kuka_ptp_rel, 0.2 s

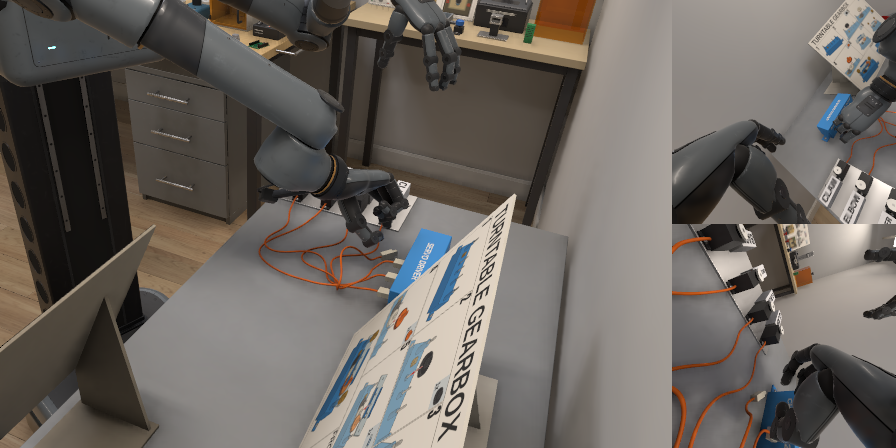R joints 103 13 -117 64 -144 -9 -141, 611 195 51, 57 25 -79, -21 97 15, 12, tips 17 27 108, 26 66 109, 6 44 75, -13 41 67. L joints 8 57 14 133 56 -97 30, 492 355 245, 0 0 -100, -100 0 0, 96, tips 17 13 122, 29 -106 123, 6 -107 125, -18 -107 121. Torso joints 617. Base. Camera 1064 -432 564, -56 62 -55, 71 70 8

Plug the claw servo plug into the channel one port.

R: PTP_REL {A1 -1.66, A2 -1.16, A3 0.12, A4 -2.34, A5 -1.11, A6 -1.21, A7 -0.71}
R: GRIP(11.6)
L: PTP_REL {A1 0.09, A2 0.03, A3 -0.11, A4 -0.10, A5 -0.01, A6 0.03, A7 0.01}
